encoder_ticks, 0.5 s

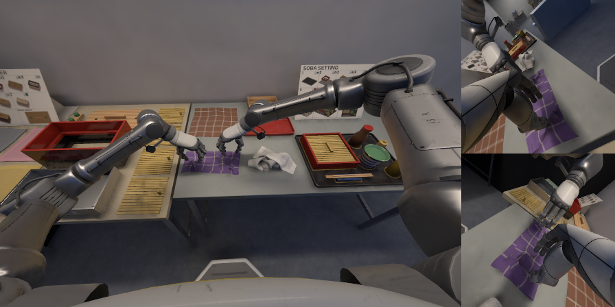R joints 85 44 -100 100 110 -28 -32, 607 -29 897, 0 0 -100, 0 100 0, 42, tips 14 22 134, 25 80 135, 6 80 135, -11 80 132. L joints 38 45 -39 111 80 -72 -36, 575 141 896, 6 0 -100, 1 100 0, 42, tips 14 -22 134, 25 -80 135, 6 -79 135, -11 -80 131. Torso joints 759. Base. Head -3 50. Camera 133 -4 1453, 64 -3 -77, -5 -100 0
3021,2547,912,3191,3296,1728,1680,42,14,22,134,25,80,135,6,80,135,-11,80,132,2482,2564,1604,3313,2958,1226,1634,42,14,-22,134,25,-80,135,6,-79,135,-11,-80,131,759,0,0,2048,2015,2617

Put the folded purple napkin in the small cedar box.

2997,2496,950,3090,3324,1700,1649,42,14,22,134,24,80,135,6,80,135,-11,80,131,2478,2549,1578,3324,2938,1249,1625,42,14,-21,134,25,-80,135,6,-79,135,-11,-80,131,760,0,0,2048,2016,2617
